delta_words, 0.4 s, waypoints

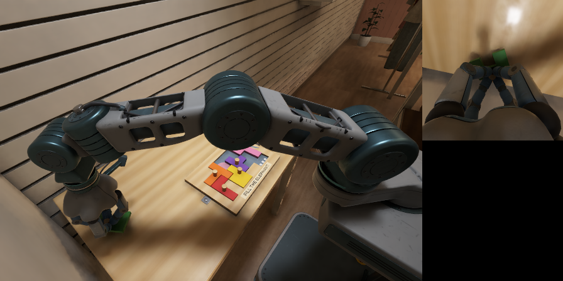R -280 485 250, -9 100 -1, 32 2 -95, 9, tips 0 -14 157, 14 0 157, 0 14 157, -15 0 157. Camera 1302, -2 67 75, 100 3 0

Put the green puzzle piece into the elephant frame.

R up 21 tipaway 0 close 9t500516490i474500483m500475483r526500483
